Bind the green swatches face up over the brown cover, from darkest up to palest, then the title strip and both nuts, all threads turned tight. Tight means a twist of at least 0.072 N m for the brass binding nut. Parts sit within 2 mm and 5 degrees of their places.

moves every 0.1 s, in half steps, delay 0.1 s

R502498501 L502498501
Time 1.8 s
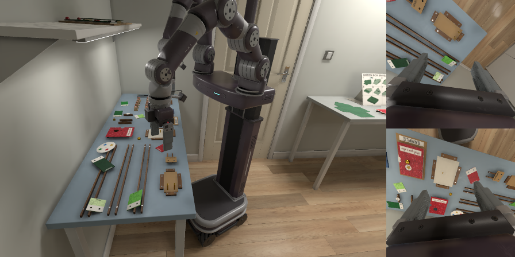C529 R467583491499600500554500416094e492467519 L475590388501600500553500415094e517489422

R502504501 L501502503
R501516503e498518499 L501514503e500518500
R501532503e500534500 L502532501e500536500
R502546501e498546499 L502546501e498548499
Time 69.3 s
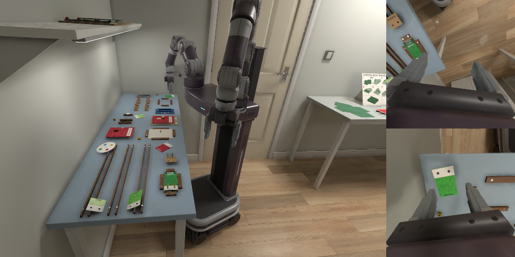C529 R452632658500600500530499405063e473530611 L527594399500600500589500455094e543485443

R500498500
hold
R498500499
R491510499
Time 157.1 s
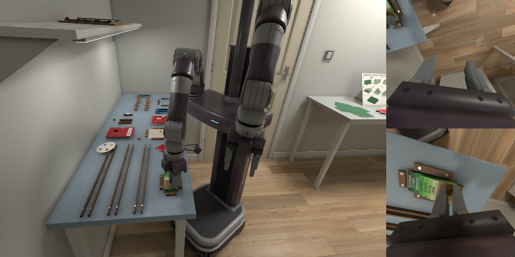C529 R488636386500600500545500411013e492530435 L537594359500600500595500468063e554490409

R500498504501624503500
R501498503502624501500
R501498503500624500500
R501498503499624502500
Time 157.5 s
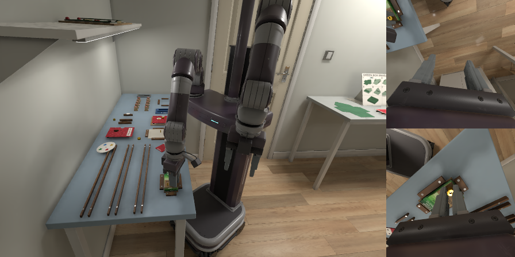C529 R488636386500600501459501409013e492530435 L537594359500600500595500468063e554490409

R501498503501622503500
R501498503501616503500
R501498503499574502500
R501498503500530500500
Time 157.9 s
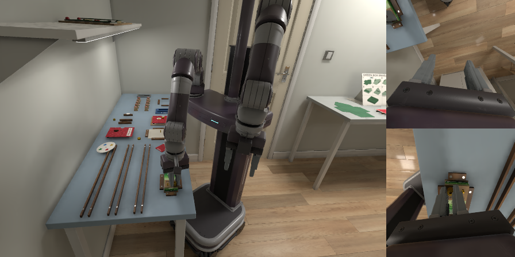C529 R488636386500600501407500464013e492530435 L537594359500600500595500468063e554490409

hold
hold
R501498503500496500510
R501498503500484500504
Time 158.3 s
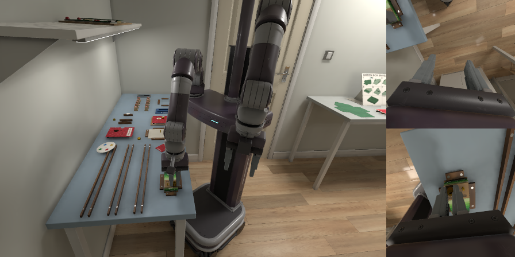C529 R488636386500600501401500486013e492530435 L537594359500600500595500468063e554490409

R499498502498444499500
R499498502498402499500
R499498502498382499500
R501498503500378500500
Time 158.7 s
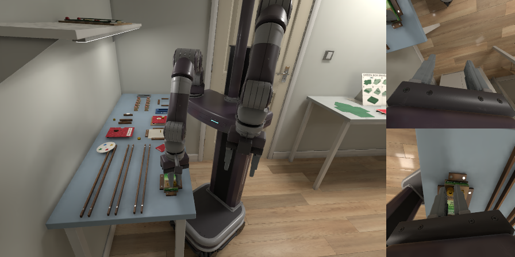C529 R488636386500600500413500450017e492530435 L537594359500600500595500468063e554490409

R501498503500376500500
R501498503501376498500
R499498502499376497500
R499498502499376497500
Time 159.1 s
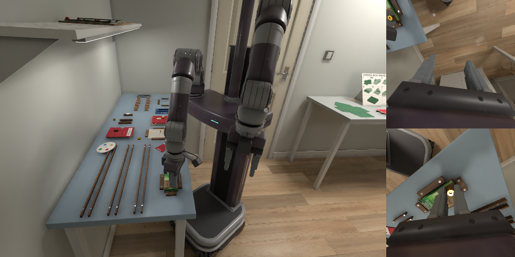C529 R488636386500600500484500401017e493530435 L537594359500600500595500468063e554490409

R501498503498376499500
R501498503500376500500
R501498503500376500500
R501498503500376500500
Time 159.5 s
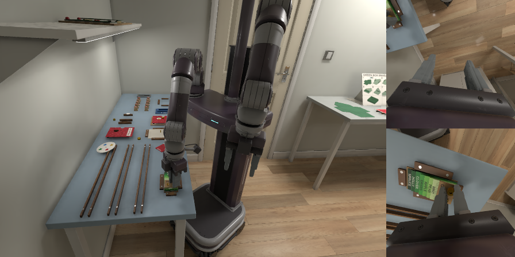C529 R488636386500600500566500425017e492530435 L537594359500600500595500468063e554490409

R501500503498376499500
R501498503499376497500
R501498503501376498500
R500498500500376500500
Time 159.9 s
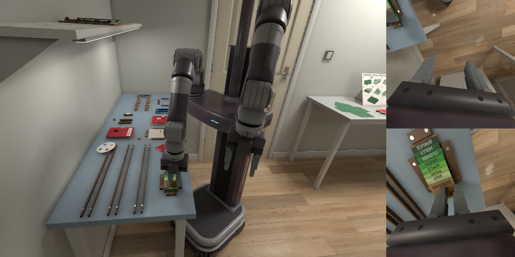C529 R488636386500600500600500505017e492530435 L537594359500600500595500468063e554490409

R502498501498376499500e502496494 Le500502500
R501498503498376499500
R500498504498376499500
R500500504500378500500
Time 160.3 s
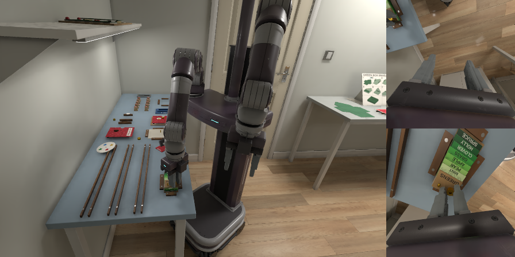C529 R488636385500600500558500582017e492530435 L537594359500600500595500468063e554490409

R501498503500378500500
R501498503498384499492
R501498503498428499500
R501498503500484500500
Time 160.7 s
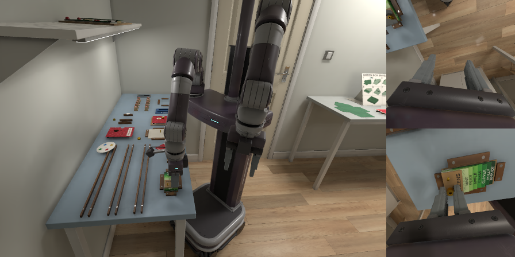C529 R488636386500600500475500597013e492530435 L537594359500600500595500468063e554490409

R499498502500550500500
R499498502500598500495
R499498502499620502500
R501498503501622503500
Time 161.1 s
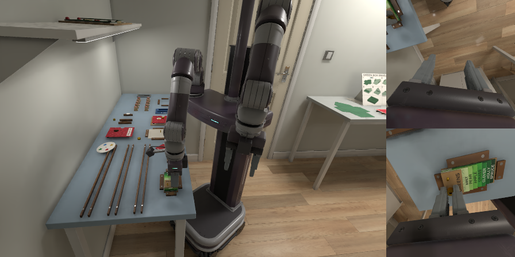C529 R488636386501600500500500600013e492530435 L537594359500600500595500468063e554490409

R501498503502624501500
R501498503500624500500
R501498503500624500500
R500498504500624500500
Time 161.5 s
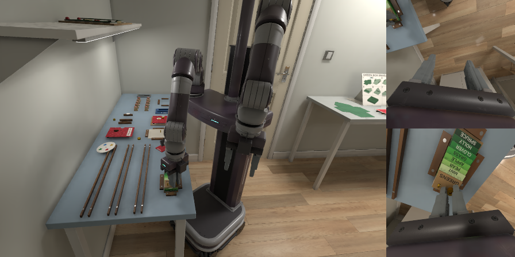C529 R488636385500600500570500572013e492530435 L537594359500600500595500468063e554490409

R498498503502624501500
R498498503502624501500
R500498504500622500500
R500498504499624502500
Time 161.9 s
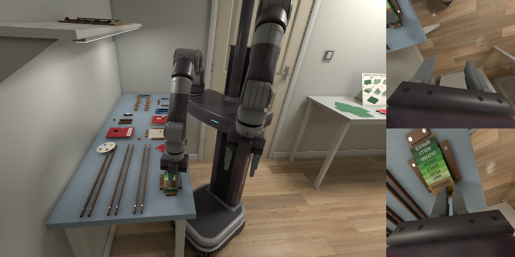C529 R488636385500600500598500479013e492530435 L537594359500600500595500468063e554490410

R500500504501626503500
R501500503502624501500
R501498503500622500500
R500498504499624502500
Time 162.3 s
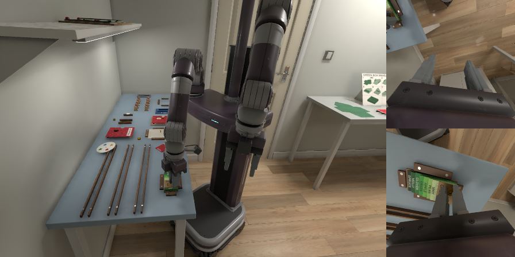C529 R488636386500600500545500411013e492530435 L537594359500600500595500468063e554490410

R500498504499624502500
R501498503502622501500
R501498503502622501500
R501498503499624502500
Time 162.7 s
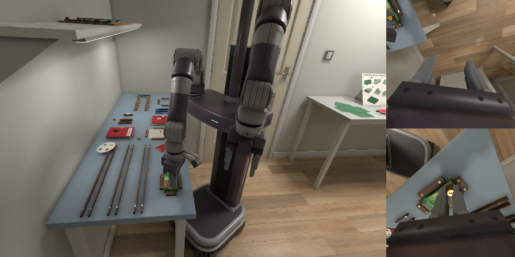C529 R488636386500600500469500405013e492530435 L537594359500600500595500468063e554490409

R501500503499624502500
R501500503500616500500
R501498503500574500500
R501498503500530500500
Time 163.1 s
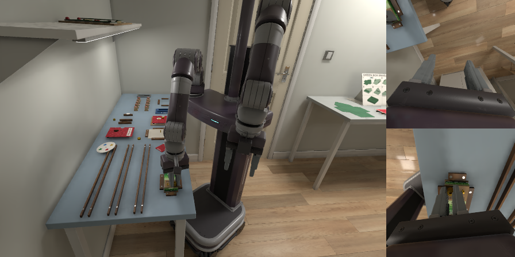C529 R488636386500600500404500473013e492530435 L537594359500600500595500468063e554490409

hold
hold
R501498503500496500510
R501498503500484500504
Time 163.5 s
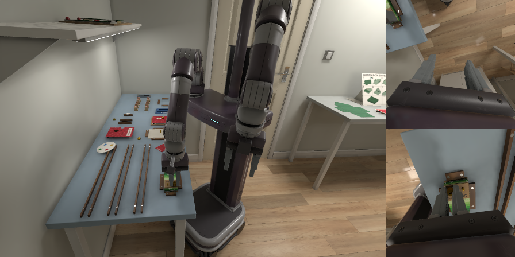C529 R488636386500600500401500486013e492530435 L537594359500600500595500468063e554490409

R501498503500446500500
R499498502500408500500
R499500502500386500500
R499498502498382499500
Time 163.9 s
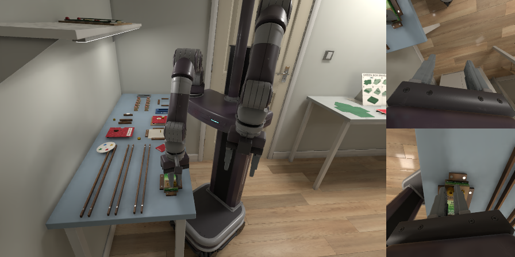C529 R488636386500600500412500452017e492530435 L537594359500600500595500468063e554490409

R501498503498380499500
R501498503500382500500
R501498503501382498500
R499498502501382498500
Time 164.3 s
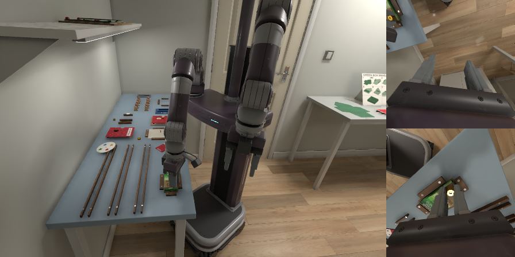C529 R488636386499600500478500402017e493530435 L537594359500600500595500468063e554490409

R499498502499382497500
R501498503498380499500
R501498503498382499500
R501498503500382500500
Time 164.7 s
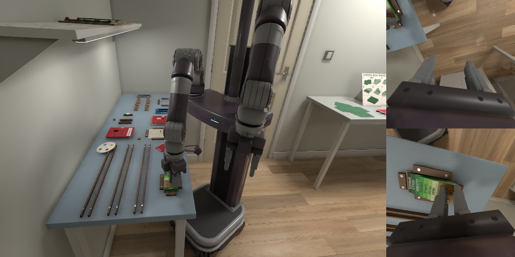C529 R488636386500600500560500420017e492530435 L537594359500600500595500468063e554490409

R501498503500382500500
R502498501500382500500
R501498503500382500500
R501498503501382498500
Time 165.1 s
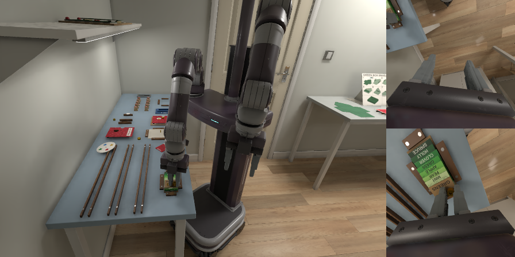C529 R488636386500600500600500493017e493530435 L537594359500600500595500468063e554490409

R501498503499380497500
R499498502498380499500
R501500503498382499500
R501498503500382500500
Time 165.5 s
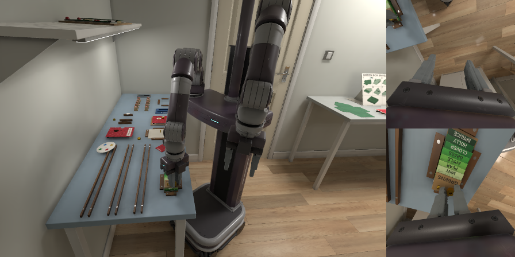C529 R488636386500600500570500571017e492531435 L537594359500600500595500468063e554490409

R501498503500382500500
R501498503498382499500
R501498503498382499500
R498498503500382500500
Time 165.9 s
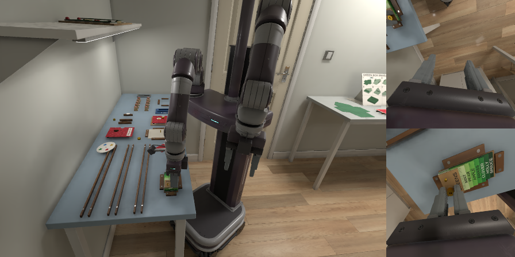C529 R488636386500600500503500600017e493531435 L537594359500600500595500468063e554490409

R499498502500382500500
R501498503499390497500
R501498503498428499500
R500498504500472500500
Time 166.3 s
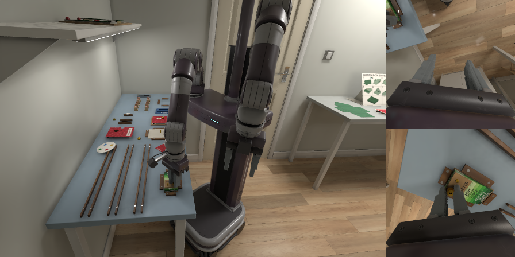C529 R488636386500600500427500568017e492531435 L537594359500600500595500468063e554490409

R501498503
hold
R501498503500502500491
R501498503500504500500
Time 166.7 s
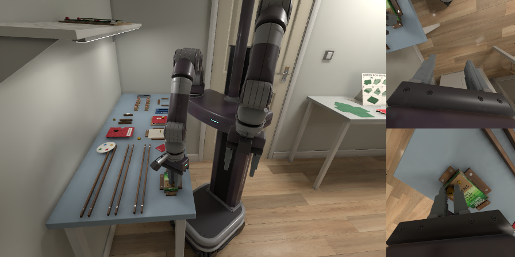C529 R488636386500600501414500551017e493531435 L537594359500600500595500468063e554490409

R499498502498514499500
R499498502499554502500
R501498503499594502500
R502498501500614500500
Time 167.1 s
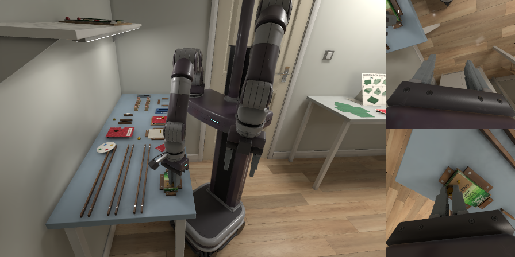C529 R488636386500600500419500558013e492531435 L537594359500600500595500468063e554490409

R501498503500620500500
R499498502502620501500
R501498503502620501500
R501498503501620503500
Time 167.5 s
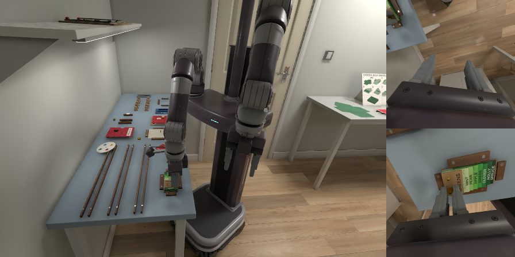C529 R488636385500600500498500600013e492531435 L537594359500600500595500468063e554490409

R501498503501618503500
R501498503500618500500
R501498503500614500500
R499498502500588500500
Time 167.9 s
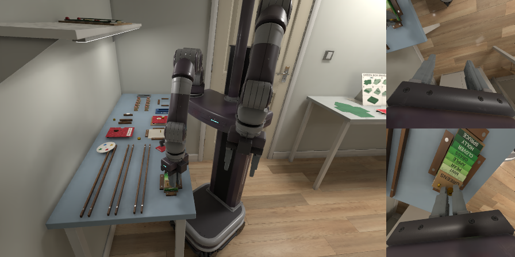C529 R488636385500600500574500567013e493531435 L537594359500600500595500468063e554490410

R499498502500560500500
R501498503500544500500
R501498503500540500500
R501498503500538500500
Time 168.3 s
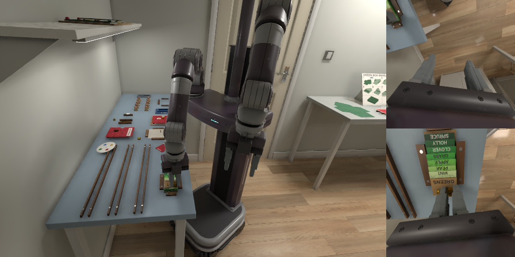C529 R488636385500600500598500522013e492531435 L537594359500600500595500468063e554490409

R500498504500544500500
R500498504502572501500
R500498504502600501500
R501498503501614503500
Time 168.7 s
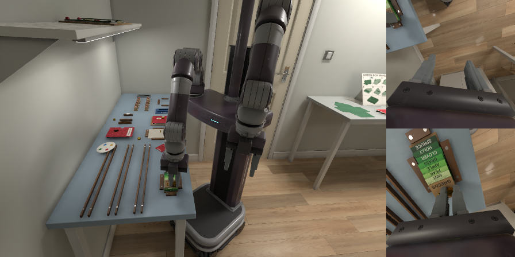C529 R488636385500600500599500484013e492531435 L537594359500600500595500468063e554490409

R499498502499614502500
R499498502499588502500
R499498502500558500500
R501498503500544500500
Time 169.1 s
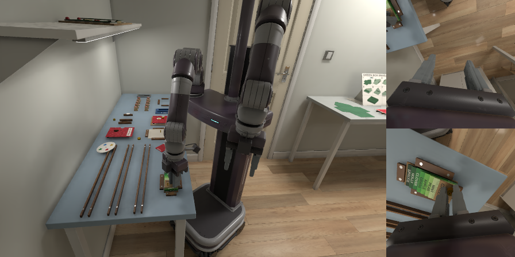C529 R488636385500600500561500421013e493531435 L537594359500600500595500468063e554490410

R501498503500540500500
R501498503500538500500
R501498503500490500500
hold
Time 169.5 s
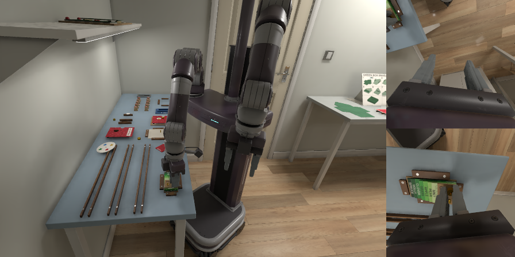C529 R488636385500600500535500406013e492531435 L537594359500600500595500468063e554490409

hold
hold
hold
R498498503499530502500
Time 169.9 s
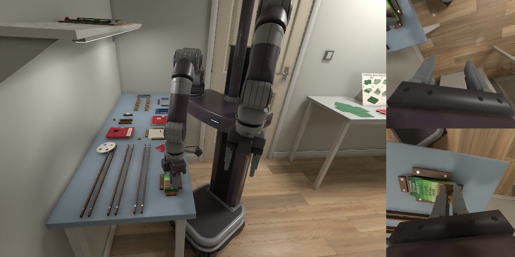C529 R488636386500600500545500411013e492531435 L537594359500600500595500468063e554490409

R498496503499560502500
R500496504499574502500
R500498504500570500500
R500498504500546500500
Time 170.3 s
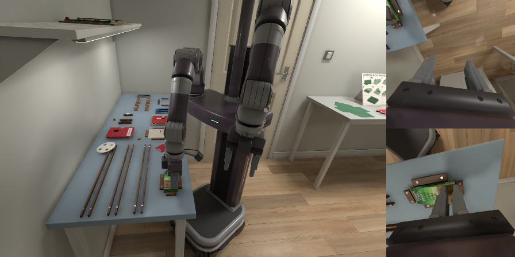C529 R487636385499600500506500400013e493531435 L537594359500600500595500468063e554490409

hold
R501498503500504500500
hold
R501498503500500500510
R501498503500500500504
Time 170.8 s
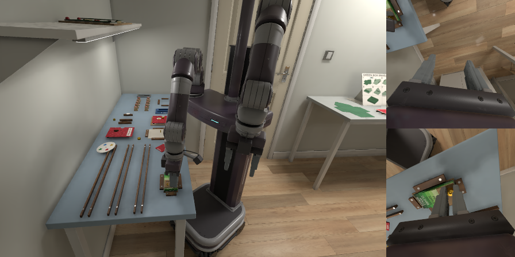C529 R487636385500600500492500400014e492531435 L537594359500600500595500468063e554490410

hold
hold
hold
hold
R498484506
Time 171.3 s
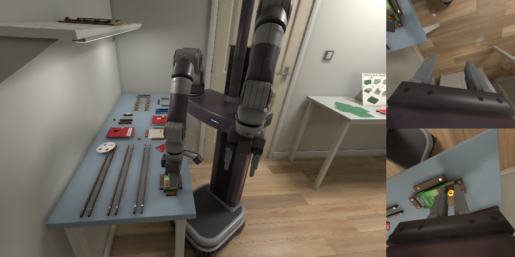C529 R487636386500600500492500400018e492531435 L537594359500600500595500468063e554490409

R497470512500498500508
R492458528500492500500
R486454548500486500500
R476462575500478500500
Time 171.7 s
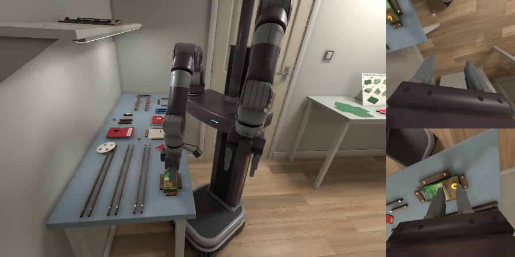C529 R487631388500600500495500400026e492526438 L537594359500600500595500468063e554490409

R468476598500470500500
R462488616500464500500
R457494624501462498500
R452498628503462499500
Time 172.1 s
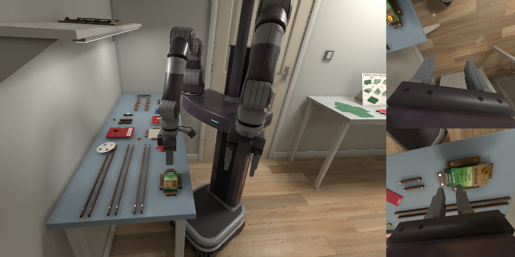C529 R479626409500600499518499402026e488513448 L537594359500600500595500468063e554490409

R450498627502462501500
R448498626502460501500
R446498627502460501500
R441500623502460501500
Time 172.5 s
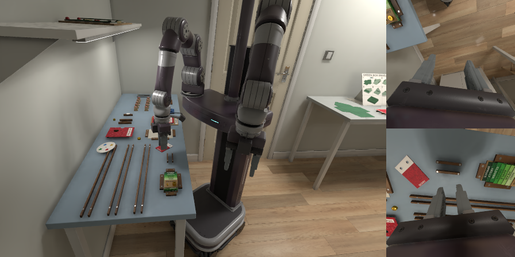C529 R469626432500600499541499409026e481506460 L537594359500600500595500468063e554490409

R435500620502460501500
R432500618502460501500
R429500616502460501500
R424500613502462501500
